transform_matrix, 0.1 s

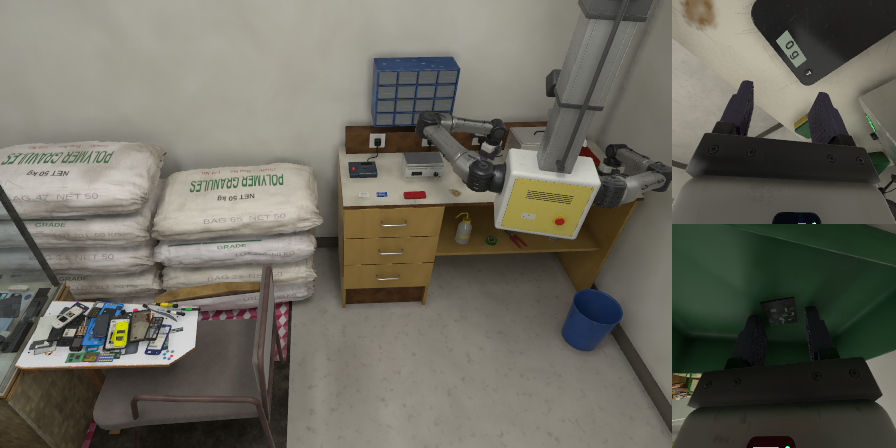R 565 -443 821, -25 -5 -97, 19 -98 0, 46. L 441 171 957, 6 6 -100, 83 -56 1, 64. Base. Camera -1530 445 2156, 73 18 -66, 23 -97 0
right matrix: 0.948 0.192 -0.254 0.565 0.185 -0.981 -0.052 -0.443 -0.260 0.003 -0.966 0.821; gripper: 0.046
left matrix: 0.554 0.831 0.058 0.441 0.829 -0.557 0.060 0.171 0.082 0.015 -0.997 0.957; gripper: 0.064
base: 0.000 0.000 0.000

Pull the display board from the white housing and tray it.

right matrix: 0.948 0.192 -0.255 0.565 0.185 -0.981 -0.053 -0.443 -0.260 0.003 -0.966 0.830
